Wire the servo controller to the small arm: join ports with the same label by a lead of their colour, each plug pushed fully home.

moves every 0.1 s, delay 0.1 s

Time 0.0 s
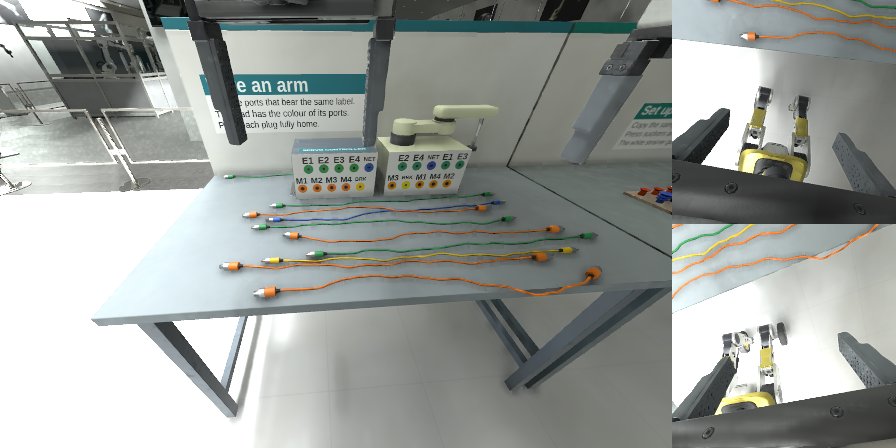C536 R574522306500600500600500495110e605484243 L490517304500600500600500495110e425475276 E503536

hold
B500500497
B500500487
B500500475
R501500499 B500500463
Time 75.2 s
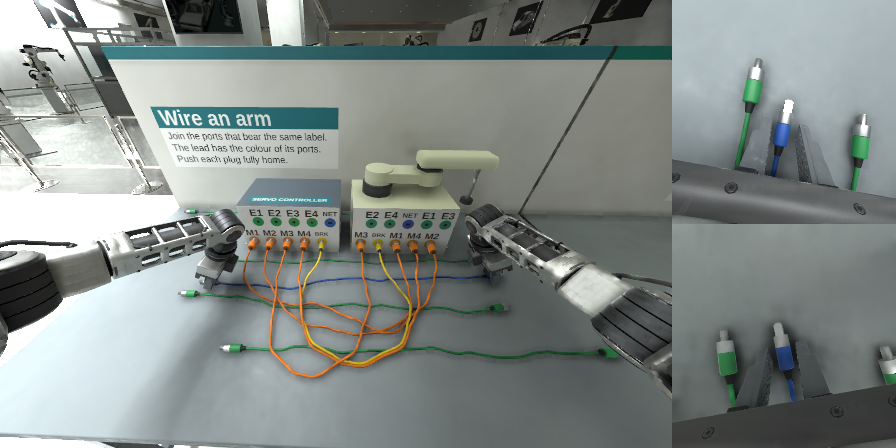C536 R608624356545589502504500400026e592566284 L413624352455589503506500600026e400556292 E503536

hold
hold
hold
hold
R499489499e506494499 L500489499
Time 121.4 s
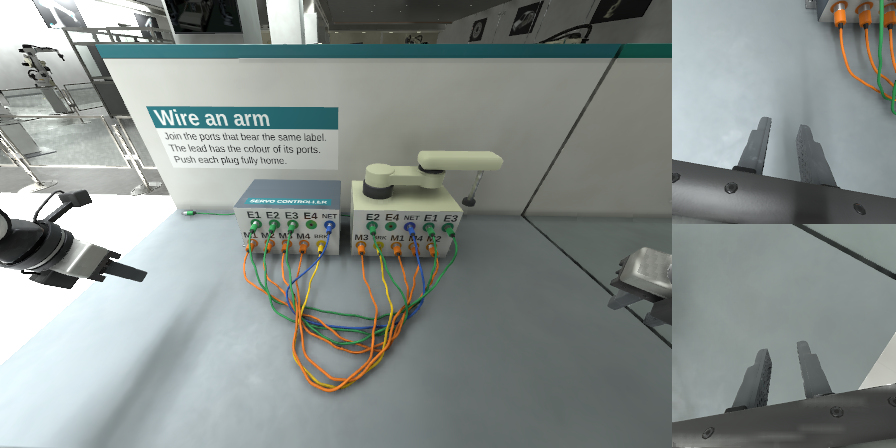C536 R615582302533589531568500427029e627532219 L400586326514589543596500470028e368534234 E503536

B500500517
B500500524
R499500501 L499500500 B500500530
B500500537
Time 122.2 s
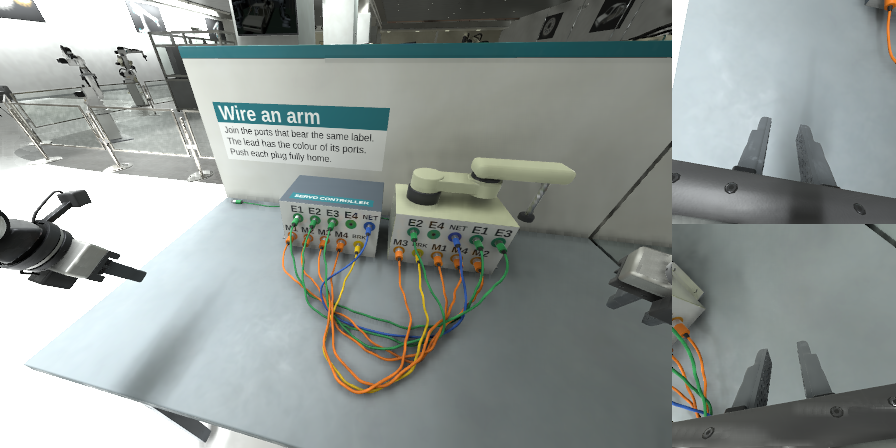C536 R615582302533589531568500427029e627532217 L399586325514589543596500470028e368534236 E503536

L499500500 B500500564
B500500568
B500500571
B500500575
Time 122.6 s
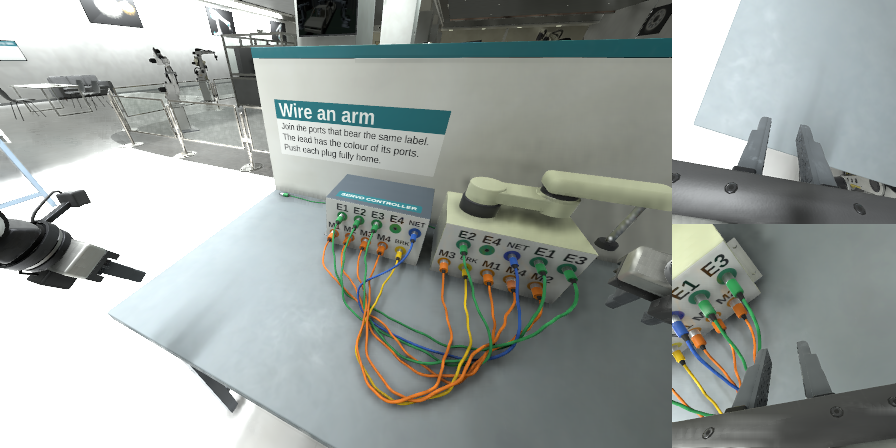C536 R615582302533589531568500427029e627532216 L399586325514589543596500470028e368534237 E503536

B500500578
B500500580
L500500499 B500500582
B500500583
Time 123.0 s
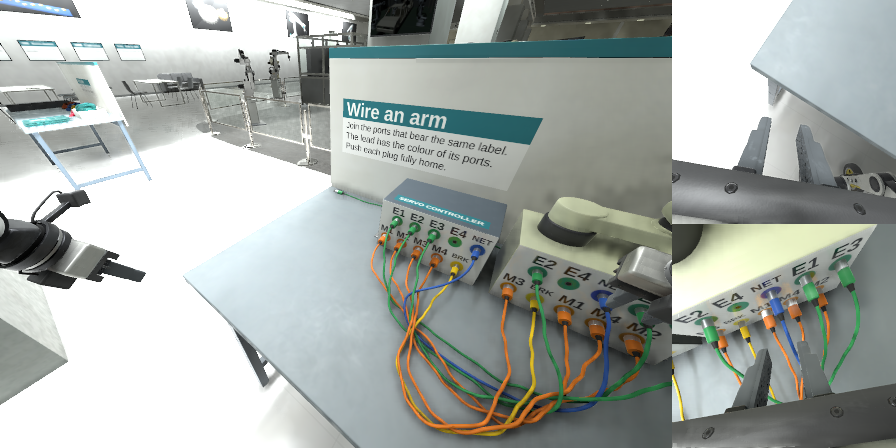C536 R615582302533589531568500427029e627532215 L399586325514589543596500470028e368534238 E503536

R499500500 B500500584
B500500584
B500500584
B500500582
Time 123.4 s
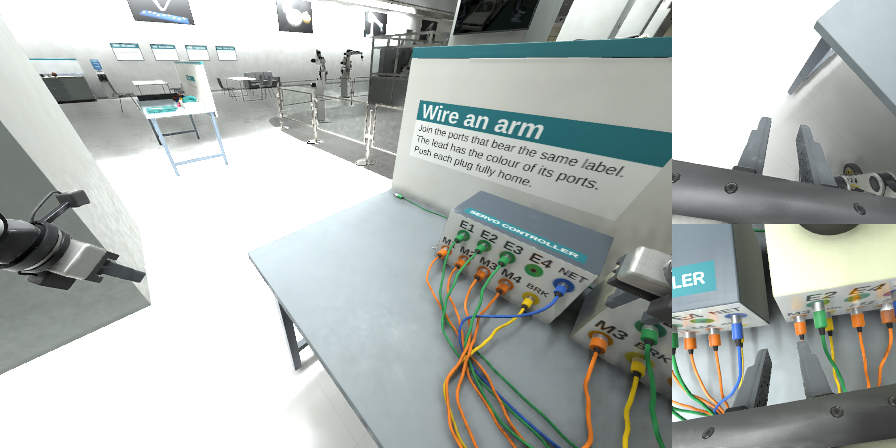C536 R615582302533589531568500427029e627533216 L399586325514589543596500470028e368534238 E503536

B500500581
B500500579
B500500577
B500500574
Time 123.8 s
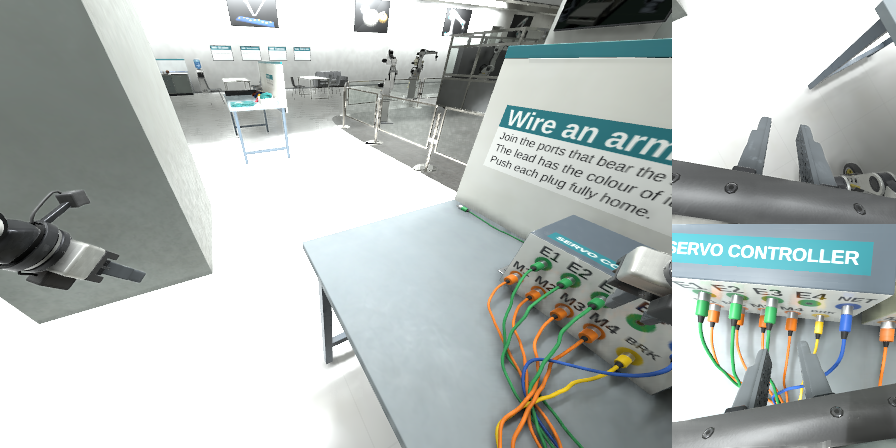C536 R615582302533589531568500427029e627533216 L399586325514589543596500470028e368534237 E503536

B500500570
B500500566
B500500561
L500500501 B500500556
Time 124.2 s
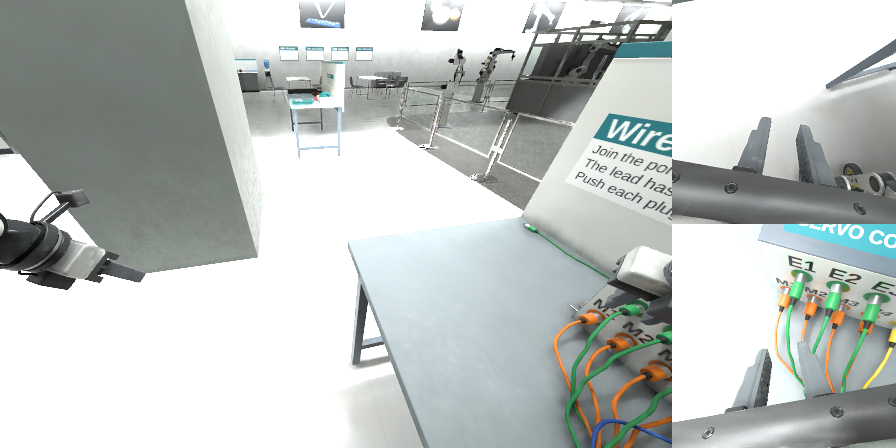C536 R615582302533589531568500427029e627533217 L399586325514589543596500470028e368534236 E503536

R501500499 B500500551
B500500546
L501500500 B500500540
B500500534
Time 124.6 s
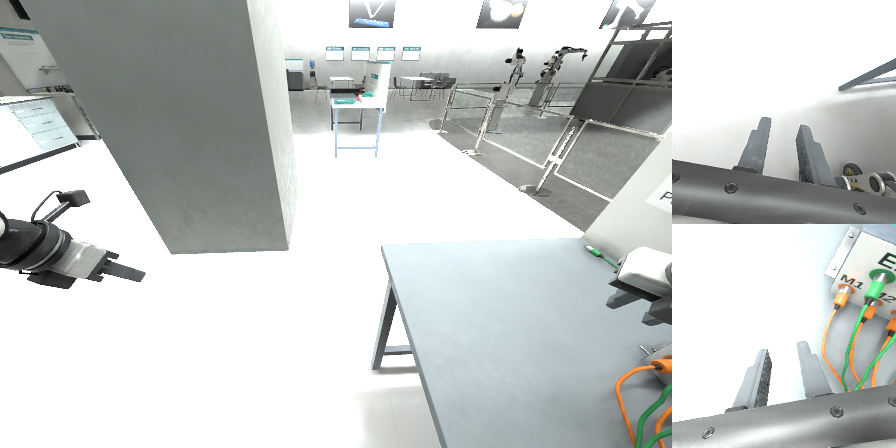C536 R615582302533589531568500427029e627532217 L399586325514589543596500470028e368534236 E503536

B500500528
B500500521
B500500514
R501500499 L501500501 B500500507
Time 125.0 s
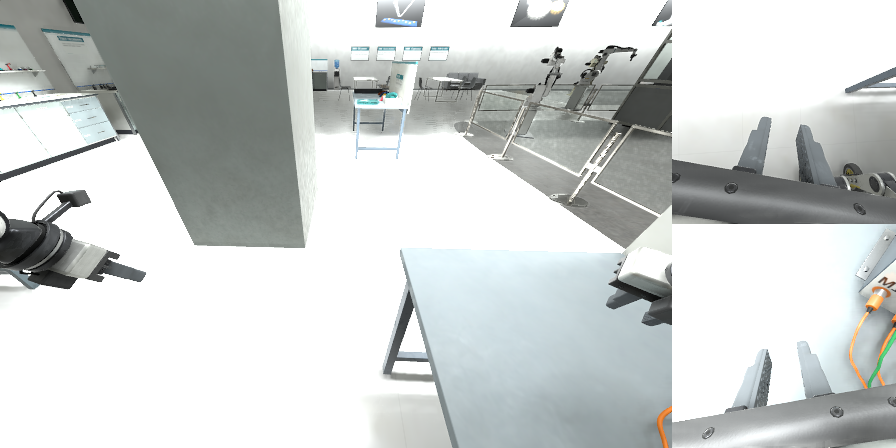C536 R615582302533589531568500427029e627532219 L399586325514589543596500470028e368534234 E503536

B502500502
B510500500
B521500500
B532500500
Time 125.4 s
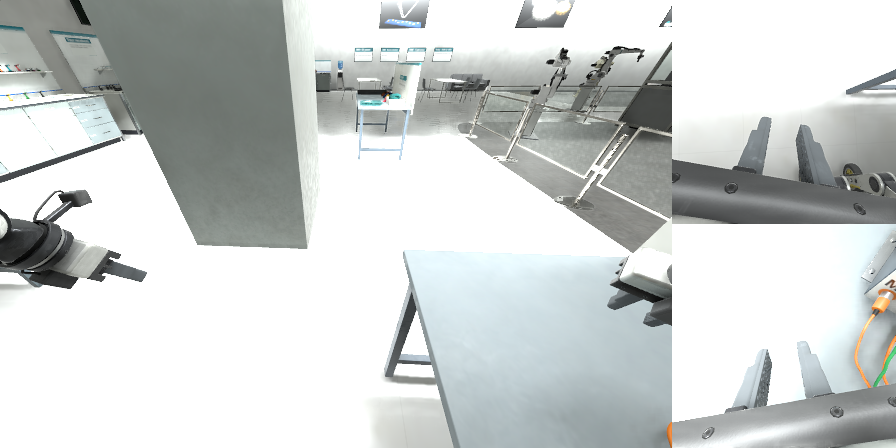C536 R615582302533589531568500427029e627532218 L400586326514589544596500470028e368534234 E503536

B541500499
B549500499
B556500500
B562500500
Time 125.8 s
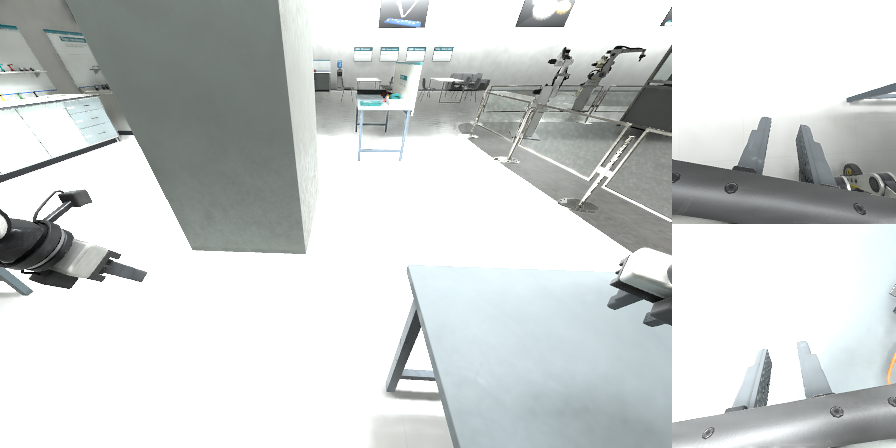C536 R615582302533589531568500427029e627532216 L400586326514589543596500470028e367534231 E503536

R500500501 B565500499
B566500499
B565500499
B564500500
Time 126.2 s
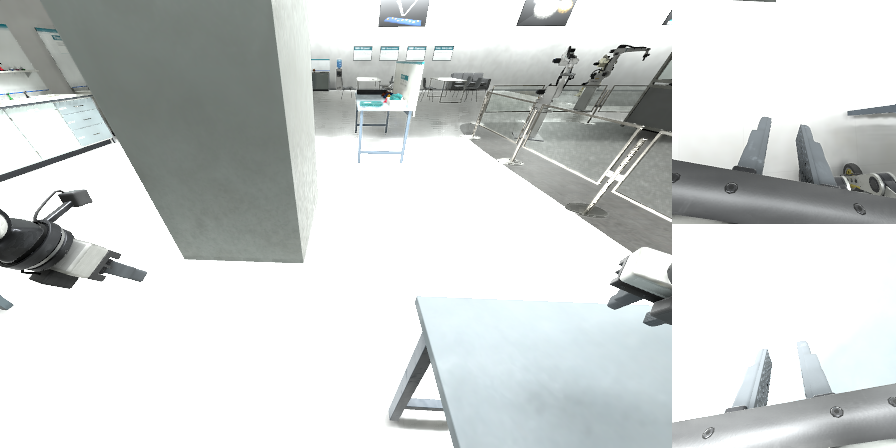C536 R615582302533589531568500427029e627532215 L400586326514589543596500470028e367534230 E503536

B560500500
B554500500
B547500499
B538500499
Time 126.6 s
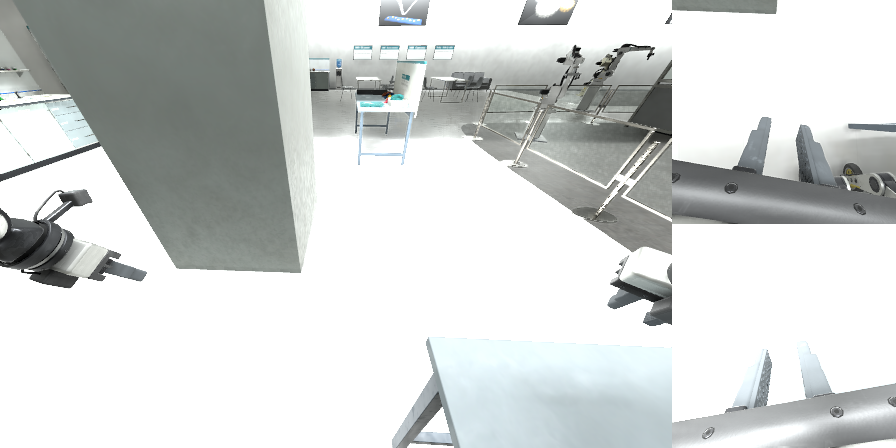C536 R615582302533589531568500427029e627532216 L400586326514589543596500470028e367534231 E503536

B528500500
B518500500
B508500500
hold
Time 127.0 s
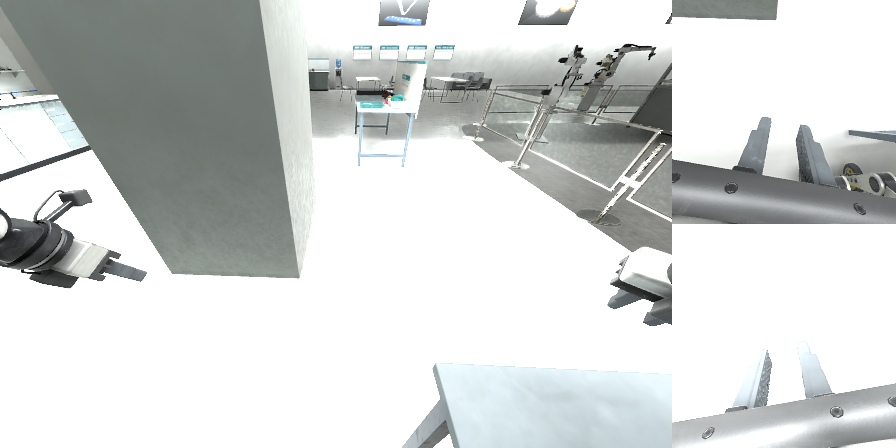C536 R615582302533589531568500427029e627532218 L400587326514589543596500470028e368534233 E503536

hold
hold
hold
hold
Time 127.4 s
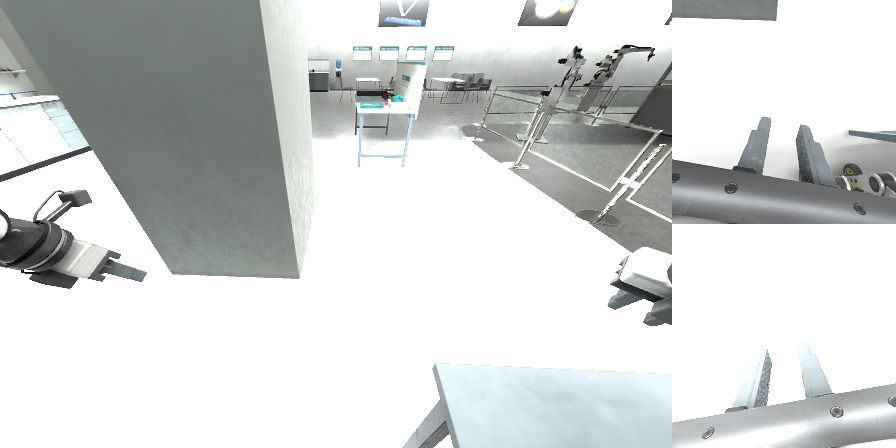C536 R615582302533589531568500427029e627532219 L400586326514589543596500470028e368534234 E503536

hold
E499500
E487500
E462500
E429500
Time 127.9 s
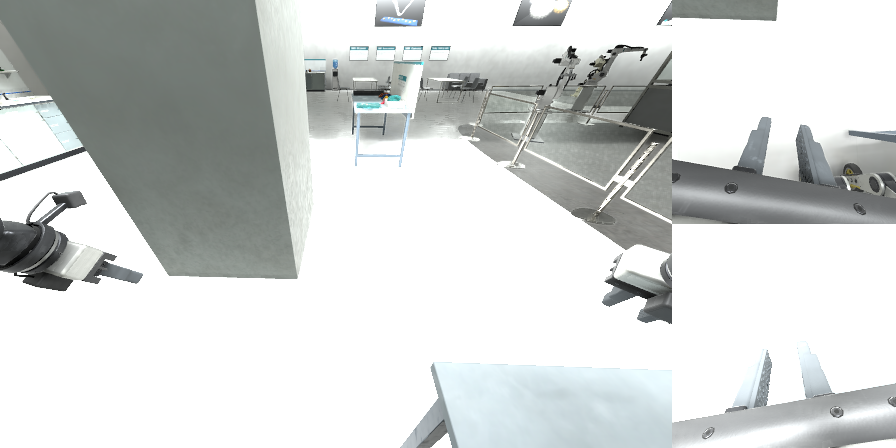C536 R613582305532589532570500429029e627532222 L397586323512589544596500473028e368534230 E501536

E397500
E371500
E355500
E351499
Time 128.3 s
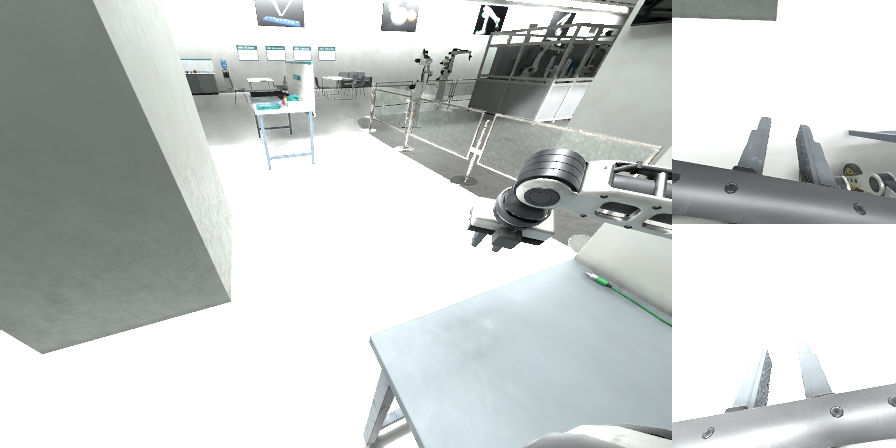C536 R569582347516589543594500466029e617532279 L366586270492589545598500517028e380534174 E476536

E358499
E375499
E403500
E438500
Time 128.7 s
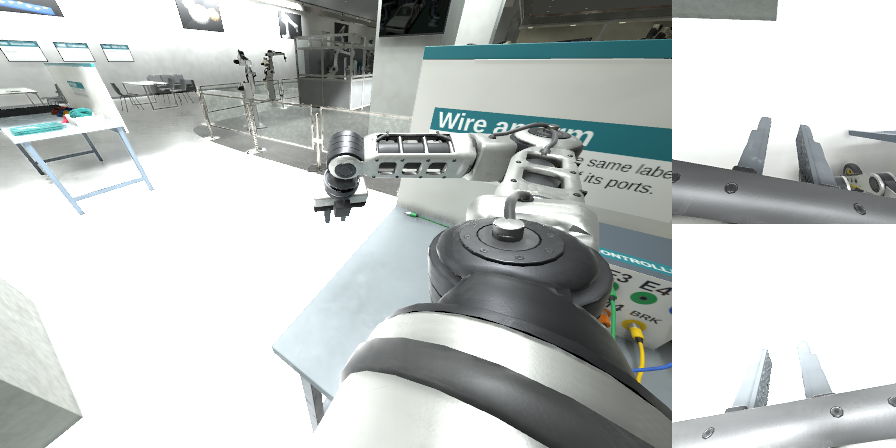C536 R489582367489589544597500525029e568532338 L366586189468589533571500570028e431534117 E441536

hold
hold
hold
hold
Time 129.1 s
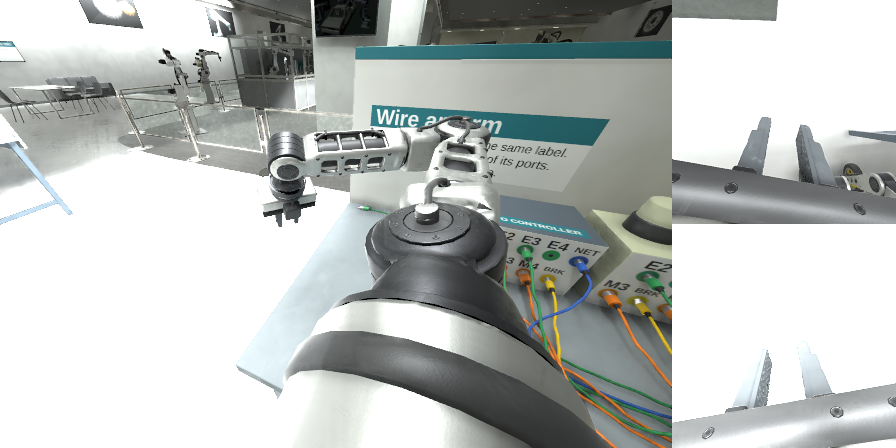C536 R468582364482589542592500540029e550532348 L374586169464589527560500580028e449534108 E432536

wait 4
R498499500500499500500
R496498500501498500500
R493497501501497500500
R490497501501495500500
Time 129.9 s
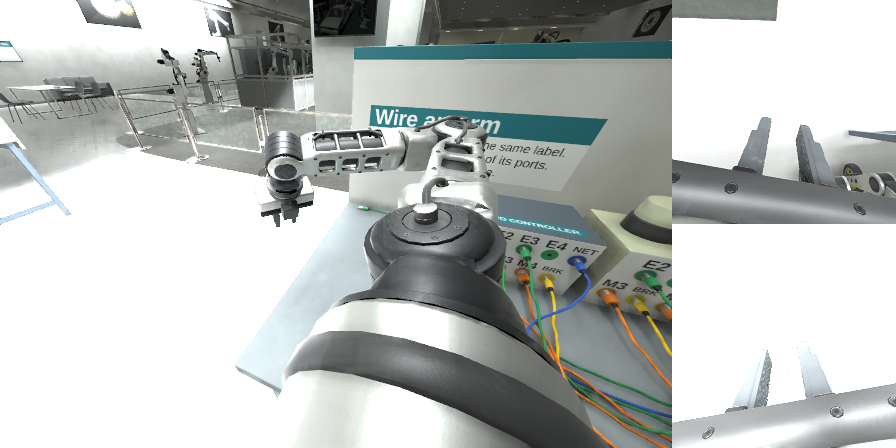C536 R467581364481589542591499542029e549532348 L374586168464589527559500580028e450534108 E432536

R487496501502493500500
R485495500502493500500
R483494499502492500500
R481494499502490501500
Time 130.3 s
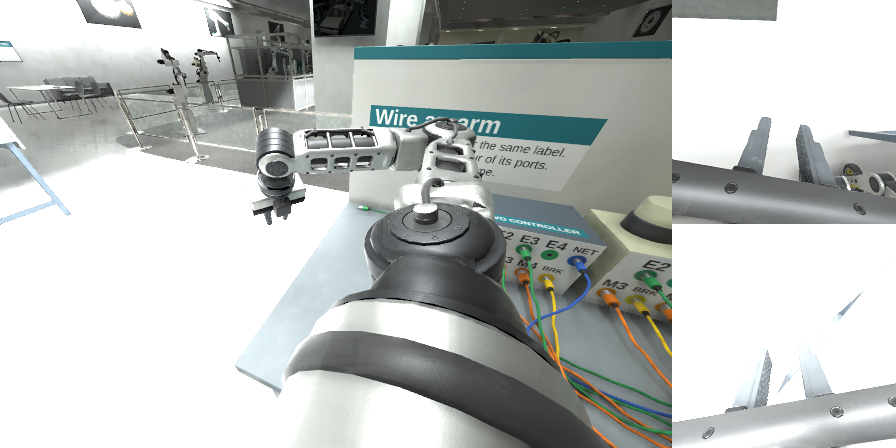C536 R461579364477588542586498551029e546533350 L374586168464589527559500580028e450534108 E432536

R479495499502490501500
R477495497502489501500
R476496496501489502500
R477497496500489503500e489505503
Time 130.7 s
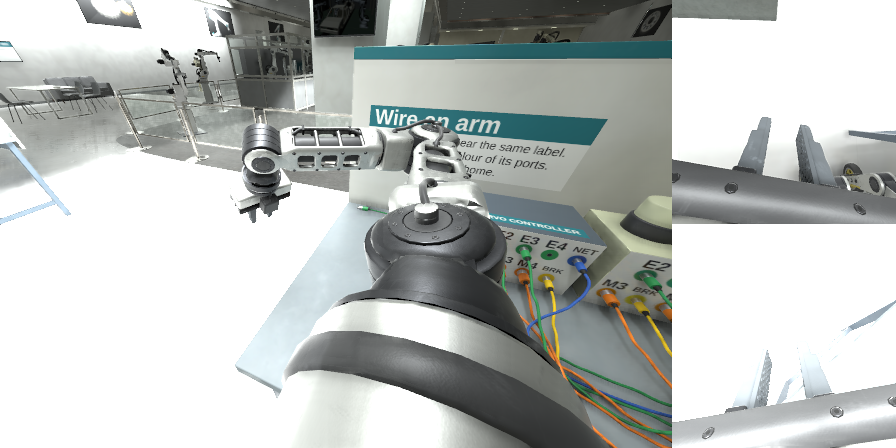C536 R451577363469586540577498564029e540535352 L374586168464589527559500580028e450534108 E432536

R477497497500489503500
R478498497500489503500
R480499499500490503500
R483501500499491504500
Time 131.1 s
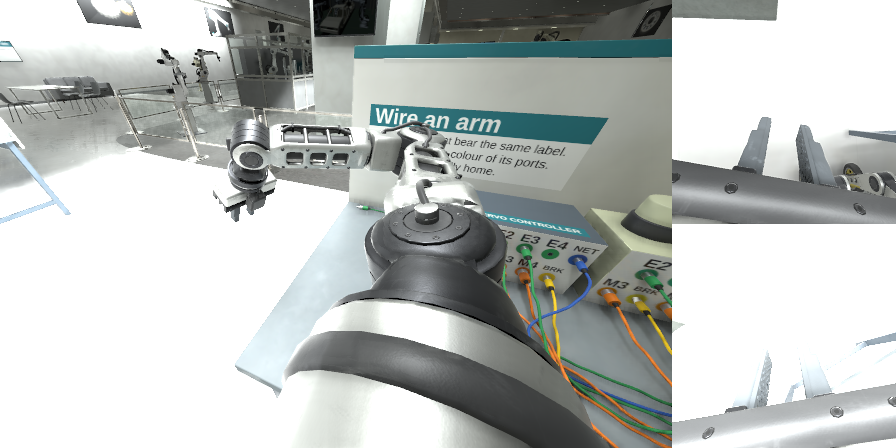C536 R441575362459585534565501576029e535536353 L374586168464589527559500580028e450534108 E432536

R486502503498492505500
R490504507498493505500e494556494 Le500500500
R495506511498495504500e495566492
R503512519496497505500e502573487
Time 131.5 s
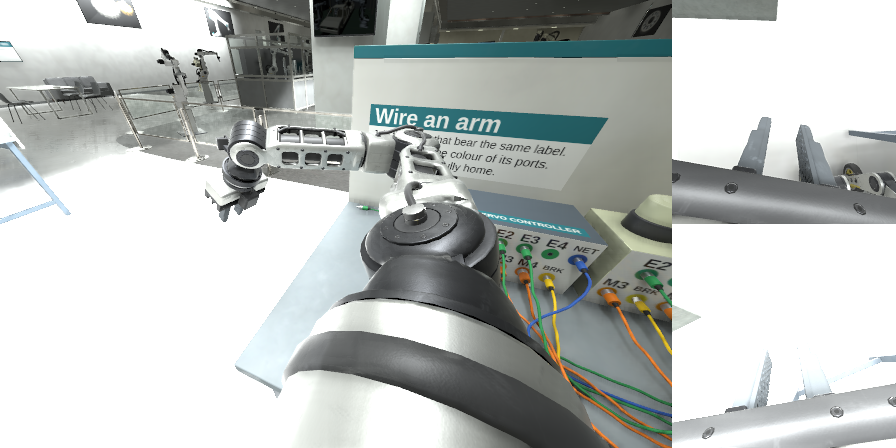C536 R434575362451583528555504583029e533538354 L374586168464589527559500580028e449534108 E432536

R515518533495501506500e513575481
R528524545495504507500e522569477
R540528554495507506500e530561474
R549529558497508504500e534550472
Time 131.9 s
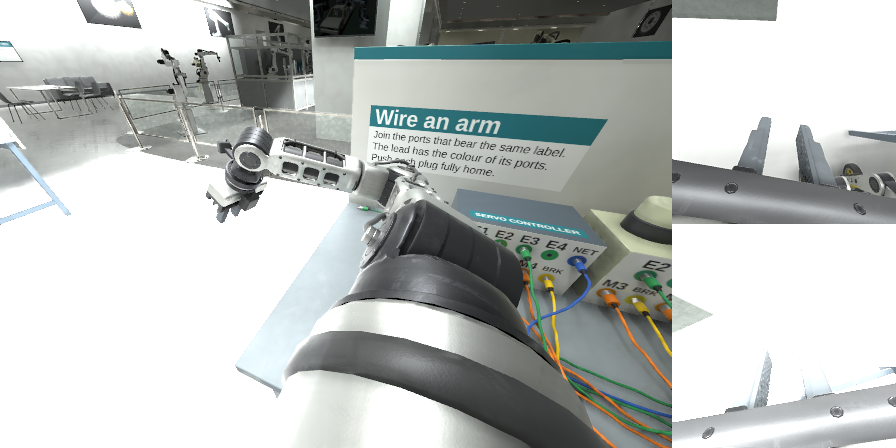C536 R433578366445580523551510586029e531554352 L374587168464589527559500580028e450534108 E432536

R552526554499509502500
R547521541501508501500
R540515531502507500500e521513484
R541514529502507499500e521507486
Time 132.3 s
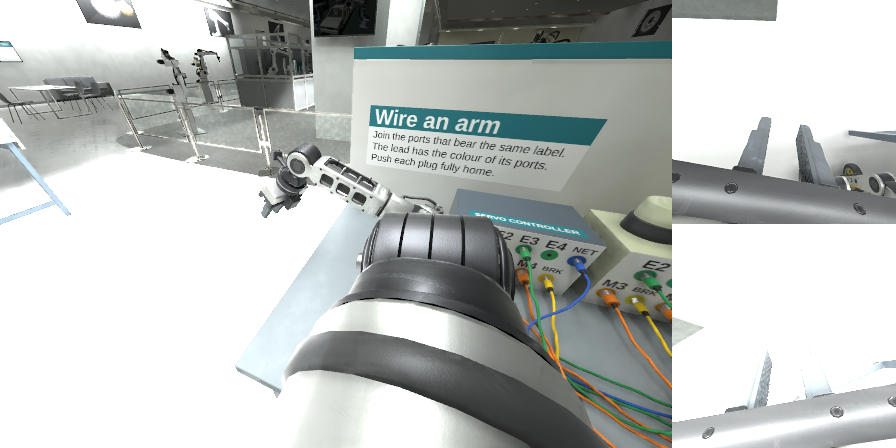C536 R454589386445579528559513579029e543570341 L374587168464589527559500580028e449534108 E432536

R544513527502507498500e520506485
R546511525502507497500e519505485
R545509522503506497500e518503486
R543508519503506497500e517502487
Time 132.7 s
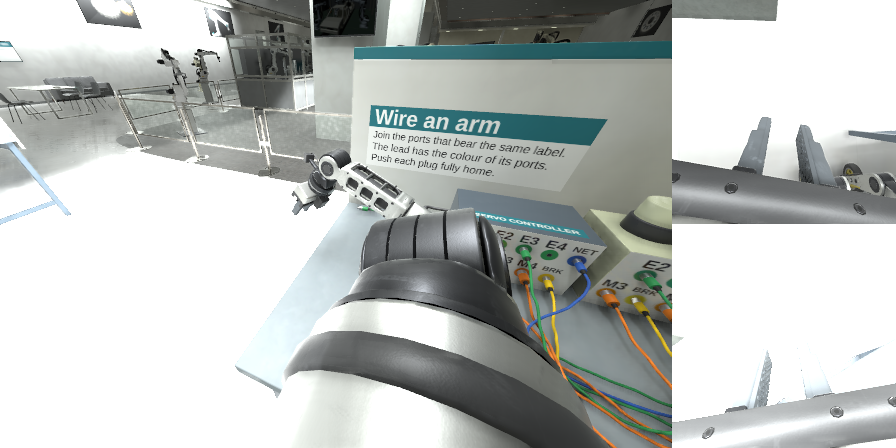C536 R473594397451580535567509573029e552573335 L374587168464589527559500580028e450534108 E432536

R540506516503506497500e515500489
R536504514502505497500e513499490
R530503511502504497500e510498492
R524502508502503497500e508499494
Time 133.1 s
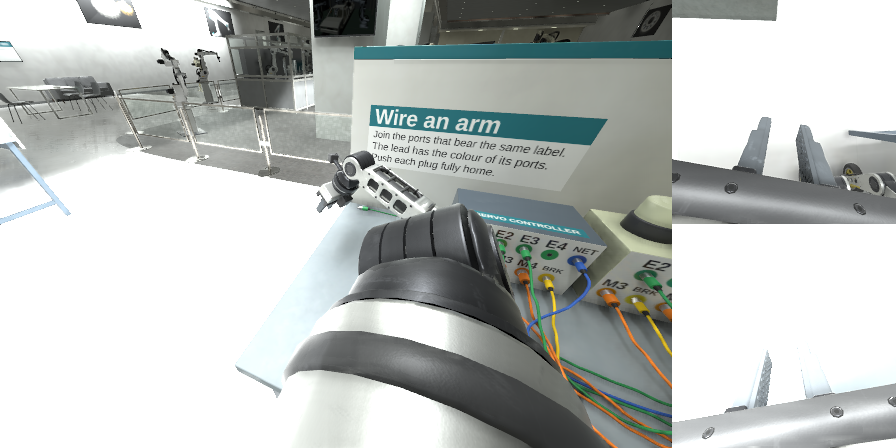C536 R490596404457580542573503568029e559573329 L374586168464589527559500580028e450534108 E432536

R518501505501502498500e506499496
R511501503
R504500501500501499500
hold
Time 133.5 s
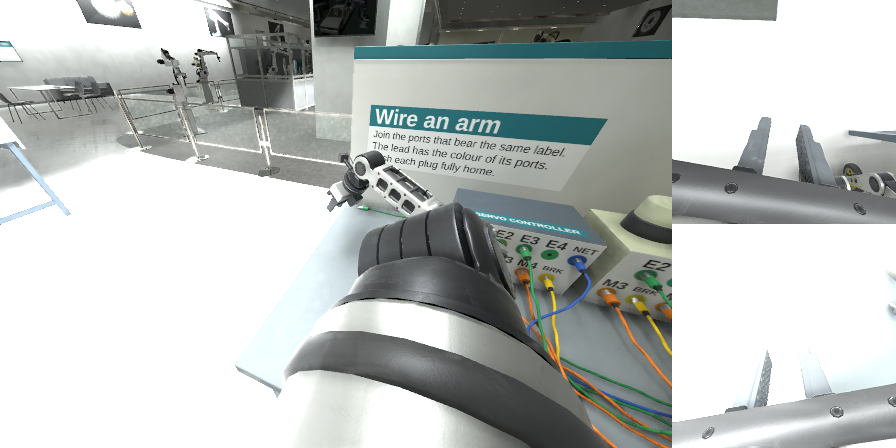C536 R497597406460581544575501566029e562573327 L374586168464589527559500580028e450534108 E432536

R499500500
hold
R500500501500500501540
R504503506500500501540
R510507513501499500540
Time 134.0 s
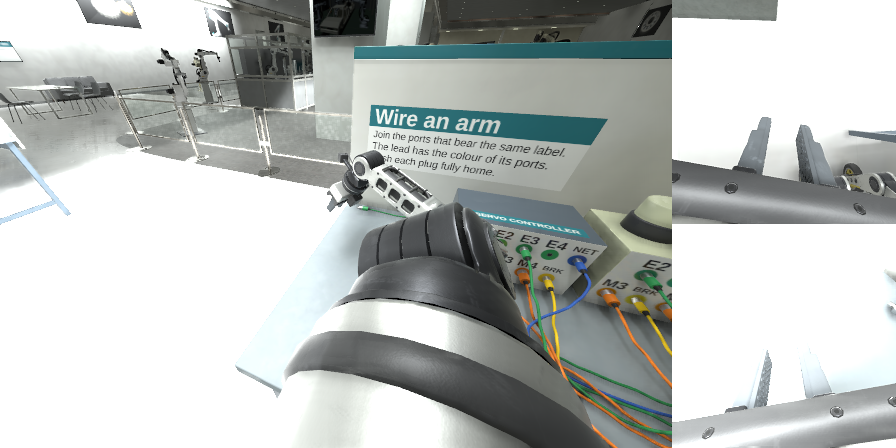C536 R497597406461581544575501566031e562573327 L374586168464589527559500580028e450534108 E432536

R516511522501499500540
R521515530501499501539
R524517534501498501500
R525517534
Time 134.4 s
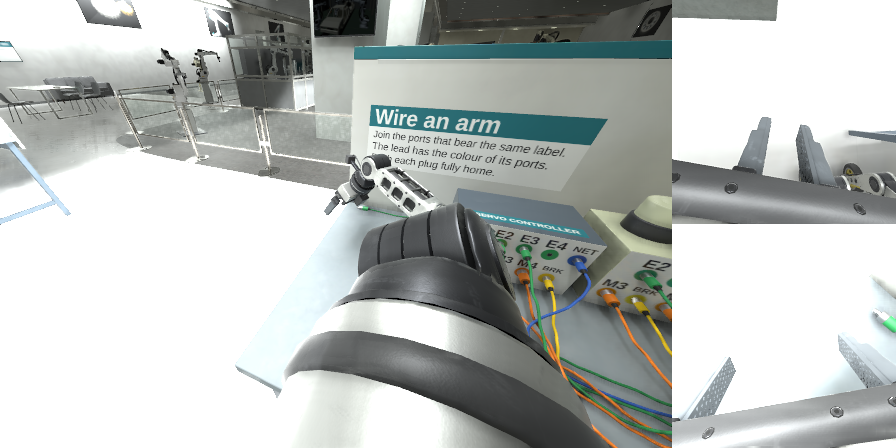C536 R504601415459580544574501567110e560572329 L374586168464589527559500580028e450534108 E432536

R525517534501499500500
R525517534501499500500
R522515530501499500500
R517511524501499500500
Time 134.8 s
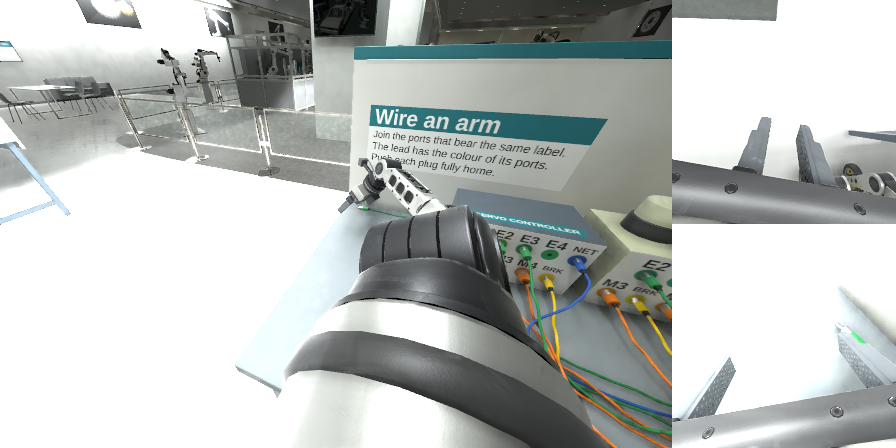C536 R514609430458579544572501569110e554569335 L374586168464589527559500580028e450534108 E432536

R512507517501499500500
R508505511
R505503506
hold
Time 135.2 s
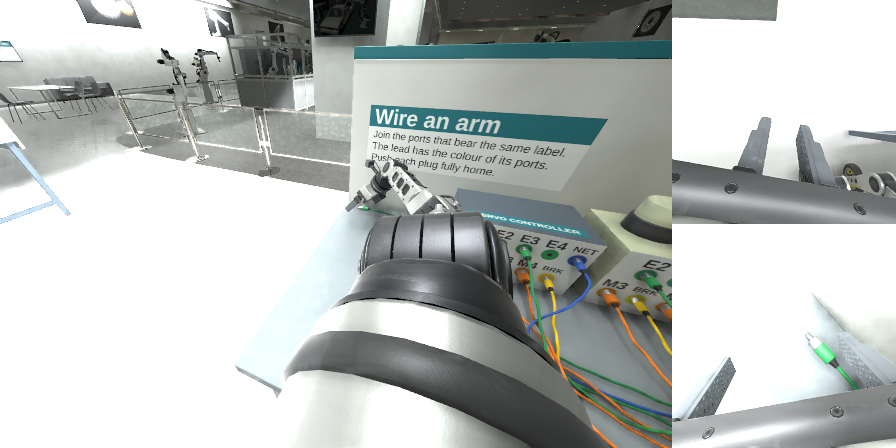C536 R520613438456579544571500570110e548566341 L374586168464589527559500580028e450534108 E432536

hold
R500507501499500499500
R501513502
R500516502499500499500
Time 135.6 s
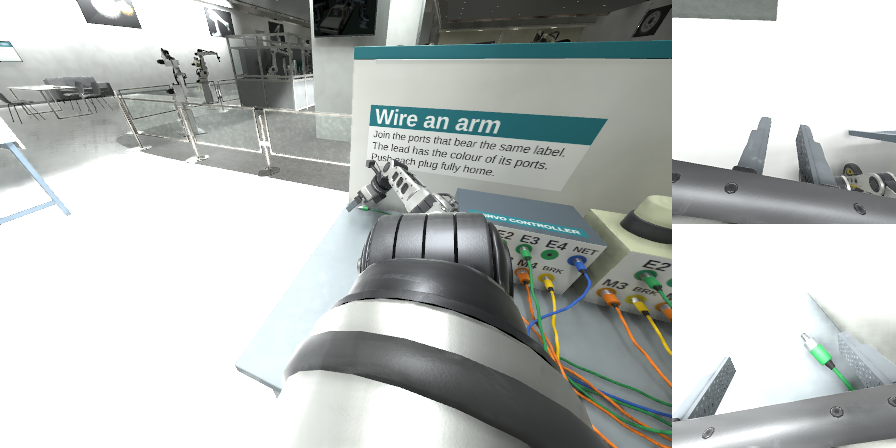C536 R521614438457579544571500570110e546565343 L374586168464589527559500580028e450534108 E432536

R500517501499500498500
R501514500
R501511500
R500507500499500500500
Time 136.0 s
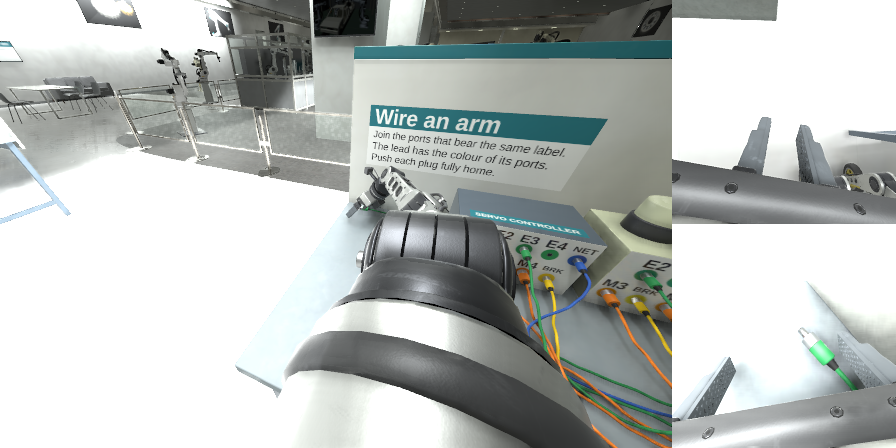C536 R521621439458580543571500570110e542566344 L374586168464589527559500580028e450534108 E432536

R500504500499500500460
R502501498500500500460
R504500496500500500460
R505500495500500500461
